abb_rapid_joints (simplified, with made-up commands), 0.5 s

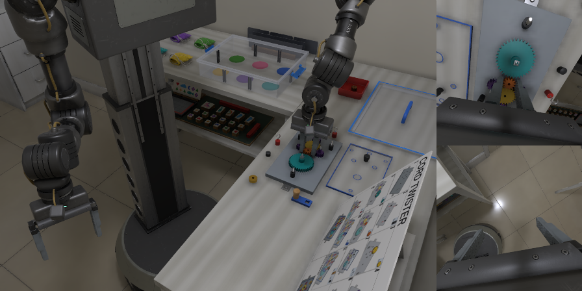R joints -12 -2 23 127 7 -100 -29, 333 -402 96, 23 -13 -97, -1 -99 13, 110. L joints 70 41 -115 102 -55 -22 -101, 409 300 40, 0 0 -100, -93 -37 0, 26. Torso joints 866. Base. Camera 953 -413 789, -63 44 -64, 60 80 -4
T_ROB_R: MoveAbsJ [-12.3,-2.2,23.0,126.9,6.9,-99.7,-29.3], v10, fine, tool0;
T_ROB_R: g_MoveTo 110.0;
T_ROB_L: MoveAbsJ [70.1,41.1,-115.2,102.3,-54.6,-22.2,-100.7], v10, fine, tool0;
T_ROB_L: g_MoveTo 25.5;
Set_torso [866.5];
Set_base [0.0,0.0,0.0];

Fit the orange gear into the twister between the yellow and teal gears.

T_ROB_R: MoveAbsJ [-12.3,-2.3,23.1,126.8,7.0,-99.7,-29.5], v10, fine, tool0;
T_ROB_L: MoveAbsJ [69.2,40.6,-115.5,100.9,-53.4,-22.2,-103.5], v20, fine, tool0;
T_ROB_L: g_MoveTo 0.0;
